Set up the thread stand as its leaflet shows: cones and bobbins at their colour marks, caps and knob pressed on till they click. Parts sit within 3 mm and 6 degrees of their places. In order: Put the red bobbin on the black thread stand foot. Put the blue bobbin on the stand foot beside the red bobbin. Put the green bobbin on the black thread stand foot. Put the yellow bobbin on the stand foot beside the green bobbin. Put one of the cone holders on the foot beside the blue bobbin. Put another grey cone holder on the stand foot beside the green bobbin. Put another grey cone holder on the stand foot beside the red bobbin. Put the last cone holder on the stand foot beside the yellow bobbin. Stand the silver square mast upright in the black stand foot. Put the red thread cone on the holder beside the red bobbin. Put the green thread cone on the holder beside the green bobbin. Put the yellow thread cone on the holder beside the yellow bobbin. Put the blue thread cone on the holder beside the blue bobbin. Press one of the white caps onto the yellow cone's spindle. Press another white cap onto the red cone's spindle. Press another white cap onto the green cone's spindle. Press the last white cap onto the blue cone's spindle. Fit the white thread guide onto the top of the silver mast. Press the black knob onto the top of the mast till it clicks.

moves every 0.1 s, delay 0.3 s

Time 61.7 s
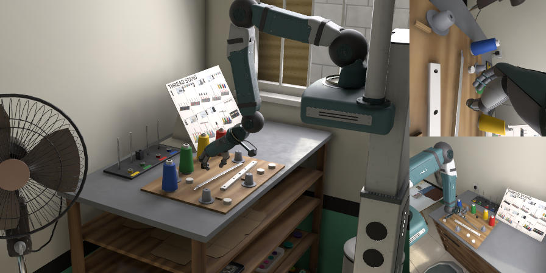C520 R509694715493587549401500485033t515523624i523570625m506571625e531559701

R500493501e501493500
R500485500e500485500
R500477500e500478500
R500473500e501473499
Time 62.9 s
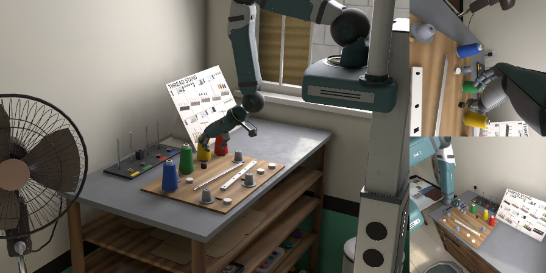C520 R509676715493587549401500485033t515523624i523570625m506571625e532540701

hold
hold
R500499500
hold
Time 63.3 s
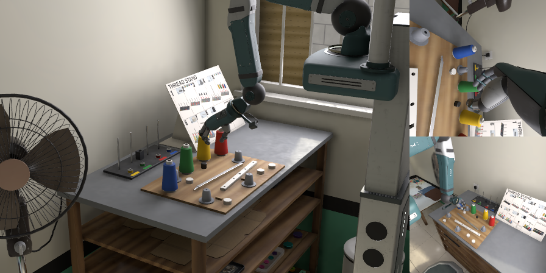C520 R509670715493587549401500485033t515523624i523570625m506571625e531534701

hold
R503501500498503501500
R507503499496506502500
R511506497493509504500
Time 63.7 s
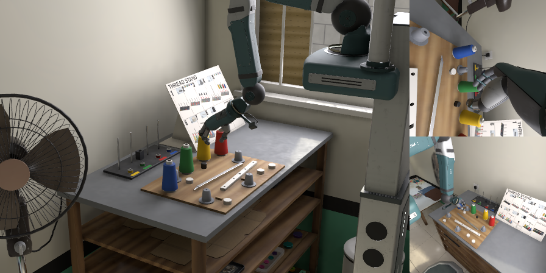C520 R509670715493587549401500485033t515523624i523570625m506571625e531534701

R513507497490512505500
R515508497489514505500
R516508497488514505500
R515508497488515505500
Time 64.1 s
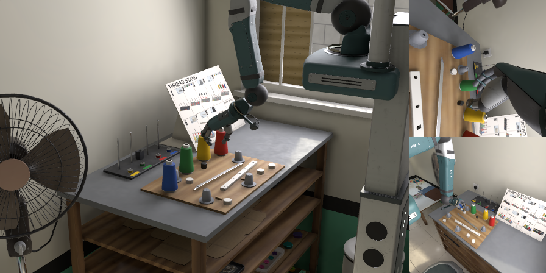C520 R512671714494589544400496493033t515523624i523570625m506571625e531536702

R515508497488515505500
R515508497489514505500
R515508497489514505500
R515508498489515505500
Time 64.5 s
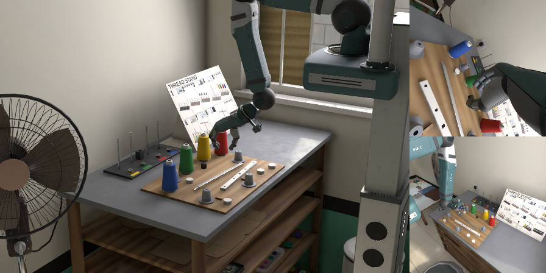C520 R518675712495595529402490516033t515523624i523570625m506571625e532541705

R514508498489515504500
R514508497489514504500
R515508497489515505500
R515509497489515505500
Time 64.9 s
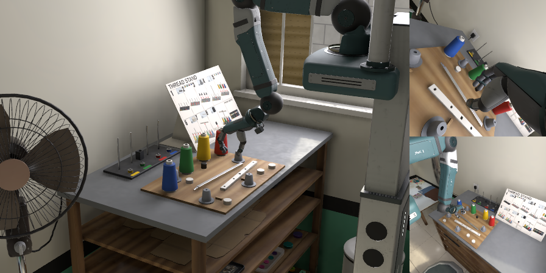C520 R524679710492599515409487539033t515523624i523570625m506571625e533546708

R515509498490515504500
R515510498490515504500
R515510497490515505500
R515511496490515505500
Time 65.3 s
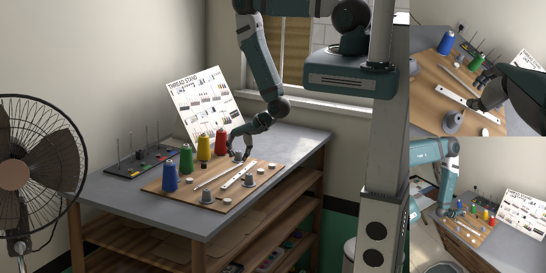C520 R530682708487599500421489560033t515523624i523570625m506571625e534551711

R515512497490514504500
R512511498492511503500
R508510499495508502500
R504506500
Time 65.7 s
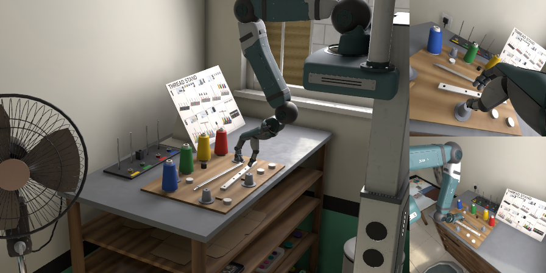C520 R536687706479597489436495577033t515523624i523570625m506571625e536558714

R501502500
R500500500500500500500
R500500500
hold
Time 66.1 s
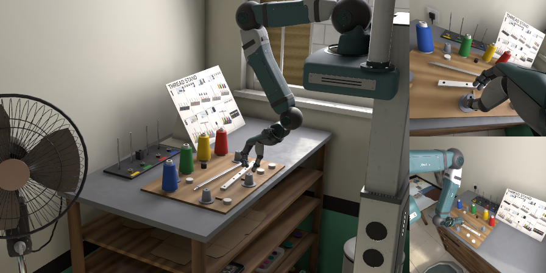C520 R539691705474595484447500585033t515523624i523570625m506571625e537564716

hold
R501508500
R501516500
R501520500
R500518500
R500511501
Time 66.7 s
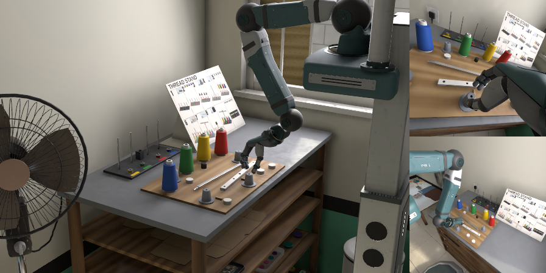C520 R540693705474595484447500585033t515523624i523570625m506571625e537565716

hold
R501500500
Rt500505500i500496500m500495500
hold
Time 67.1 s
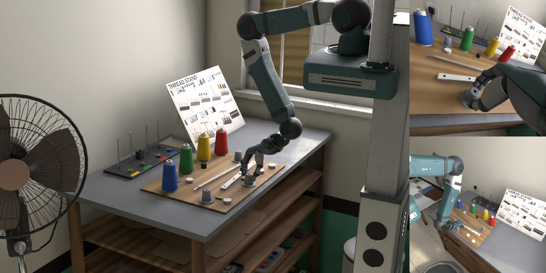C520 R540699705474595484447500585033t515523624i523570625m506571625e538572715

Ri500496500m500495500
Rt500504500i500496500m500496500
Rt500504499i500499499m500499499
Rt501516495i499494498m500494497
Rt502527490i498488496m499489495
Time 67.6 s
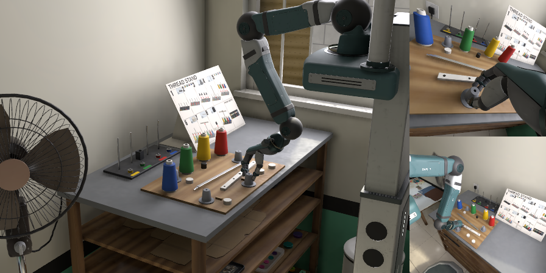C520 R540699705474595484447500585024t515527624i523566625m506566625e538572715

Rt503528489i498486496m499487495
Rt503528489i498484495m499485494
Rt503528489i498483495
Ri498484495
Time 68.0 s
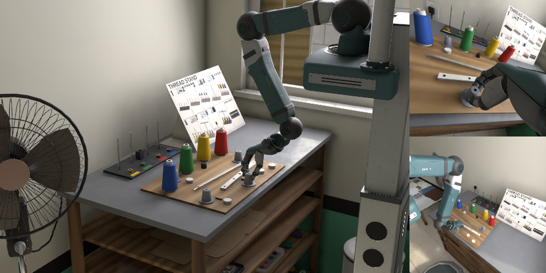C520 R540699705474595484447500585019t516530623i523565625m506564624e538572715

Rt503526490i498486495m500487494
Rt503523491i499488496m500488495
R500499500t502519494i499490497m500490496
R499490501t502518494i499491497m499491496
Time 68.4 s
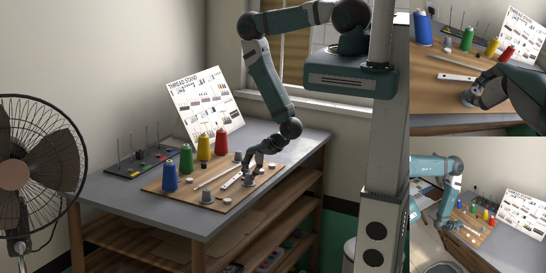C520 R540699705474595484447500585018t515531624i523564625m506563625e538572715

R496479504t502516495m499492497
R489468511500501500500t502515496i499492498
R481461518
R475461524500502500500m500493497
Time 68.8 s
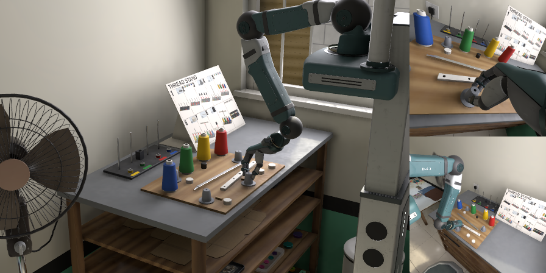C520 R540697705474595484447500585018t515530624i524564625m506563625e538570716

R471464528
R469467530500502500500t501514496
R467469532t501513496m500494498
R466471533500501500500i498493498
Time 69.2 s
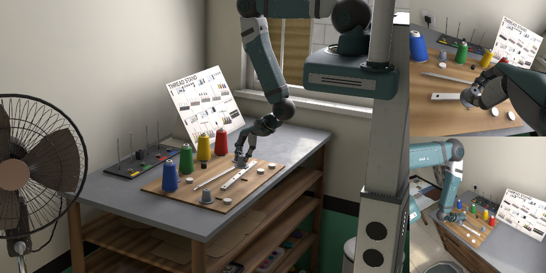C520 R532682713474595485448500586019t515530624i524565625m506563625e538551717

R466472534500501500500t501512496
R466472534500501500500
R466472534500501500500
R467472533500501500500t501515496i499492498
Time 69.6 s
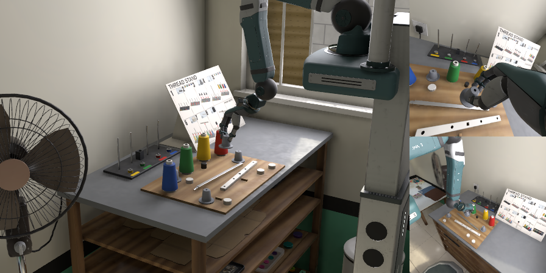C520 R519669726474595485450500587019t515530624i524565625m506563625e542532717

R467472534t502516495i499491497m500493497
R467472534500501500500t502517495
R466472534
R466472534501501501500
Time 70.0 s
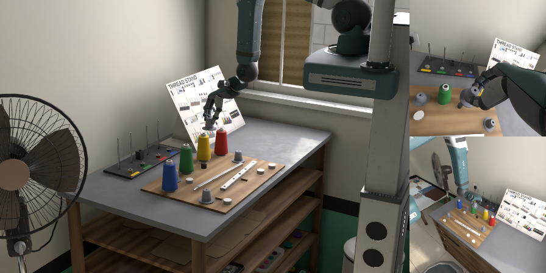C520 R504657740474595485452500588019t515530624i523565625m506563625e546521715

R467473533
R467472533
R466472533500501500500
R467472533
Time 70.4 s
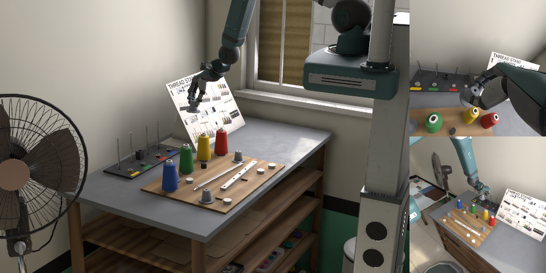C520 R489645755473595486453500588018t515530624i523565625m506563625e548516715

R469474532
R476480525
R484486517
R492492509
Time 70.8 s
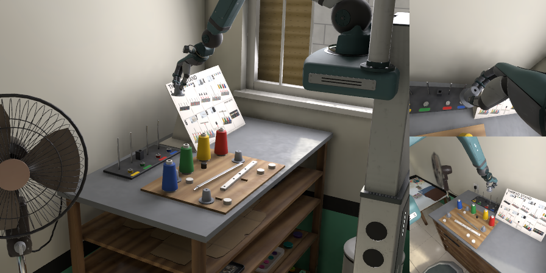C520 R475633769473595486454500589018t515530624i523565625m506563625e549517715

hold
hold
hold
R500501500
